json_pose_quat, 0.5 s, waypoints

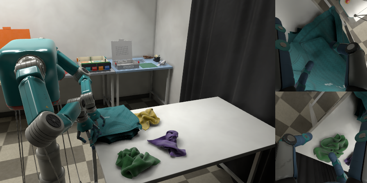R 253 -303 970, 26 2 -97, 96 4 26, 50, tips 0 -32 123, 94 0 110, 0 32 123, -96 0 108. L 324 -86 894, 24 -1 -97, -97 -3 -24, 50, tips 0 31 123, 90 0 114, 0 -32 123, -96 0 108. Base. Camera 168 -1213 1615, 32 86 -39, 94 -34 3
{"right": {"position": [0.253, -0.303, 0.970], "rotation": [0.087, 0.687, 0.714, 0.098], "gripper": 0.050, "thumb": [0.000, -0.032, 0.123], "index": [0.094, 0.000, 0.110], "middle": [0.000, 0.032, 0.123], "ring": [-0.096, 0.000, 0.108]}, "left": {"position": [0.324, -0.086, 0.894], "rotation": [0.082, -0.712, 0.692, -0.088], "gripper": 0.050, "thumb": [0.000, 0.031, 0.123], "index": [0.090, 0.000, 0.114], "middle": [0.000, -0.032, 0.123], "ring": [-0.096, 0.000, 0.108]}, "base": [0.000, 0.000, 0.000]}

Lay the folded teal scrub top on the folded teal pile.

{"right": {"index": [0.096, 0.000, 0.108]}, "left": {"position": [0.324, -0.085, 0.874], "index": [0.095, 0.000, 0.110], "ring": [-0.096, 0.000, 0.109]}, "base": [0.000, 0.000, 0.001]}
